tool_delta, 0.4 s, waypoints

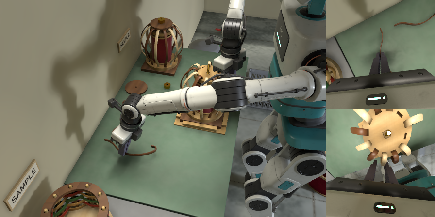R 236 787 938, 5 100 -5, 72 0 70, 28. L -150 911 760, -23 97 13, 52 1 85, 4. Base. Camera 958, 0 68 73, 100 1 0

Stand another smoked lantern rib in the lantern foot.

R494499459501499499506 L475525423493502564496 B500500500
